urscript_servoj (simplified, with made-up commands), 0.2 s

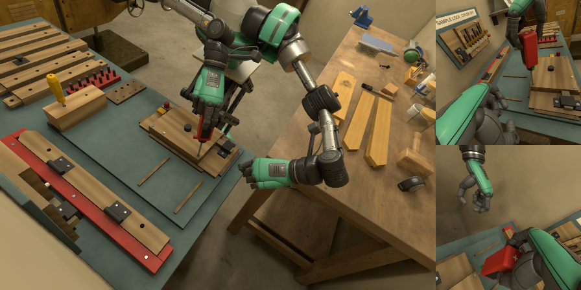R joints 113 -5 -93 78 74 -67 58, 485 216 1061, 3 -1 -100, 86 50 3, 36, tips 15 20 124, 24 71 125, 7 73 125, -10 43 56, -22 41 51. L joints 64 59 -35 61 107 -99 -48, 503 402 990, -28 -23 -93, -57 82 -3, 12, tips 18 -28 107, 18 -66 108, 7 -44 74, -10 -40 66, -21 -39 59. Torso joints 249. Base. Camera 907 410 1515, -61 -20 -77, -54 82 21
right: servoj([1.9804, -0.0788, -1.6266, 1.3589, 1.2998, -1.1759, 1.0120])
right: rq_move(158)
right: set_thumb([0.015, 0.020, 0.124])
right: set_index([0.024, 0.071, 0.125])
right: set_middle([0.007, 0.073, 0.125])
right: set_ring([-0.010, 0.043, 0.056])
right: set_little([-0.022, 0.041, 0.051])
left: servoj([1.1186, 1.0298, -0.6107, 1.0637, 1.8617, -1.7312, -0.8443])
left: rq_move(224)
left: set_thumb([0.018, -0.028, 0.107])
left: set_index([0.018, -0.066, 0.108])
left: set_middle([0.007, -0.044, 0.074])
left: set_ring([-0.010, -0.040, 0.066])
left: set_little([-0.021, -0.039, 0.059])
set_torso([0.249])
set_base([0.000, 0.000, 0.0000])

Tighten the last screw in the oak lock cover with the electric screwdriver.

right: servoj([1.9731, -0.0822, -1.6353, 1.3576, 1.2961, -1.1727, 1.0156])
right: rq_move(199)
right: set_thumb([0.019, 0.050, 0.115])
right: set_index([0.022, 0.058, 0.121])
right: set_middle([0.005, 0.057, 0.120])
right: set_ring([-0.011, 0.042, 0.056])
right: set_little([-0.021, 0.041, 0.051])
left: servoj([1.1228, 1.0264, -0.6121, 1.0566, 1.8592, -1.7335, -0.8466])
left: rq_move(223)
left: set_index([0.018, -0.065, 0.108])
left: set_little([-0.022, -0.039, 0.058])
set_base([0.000, 0.000, 0.0003])
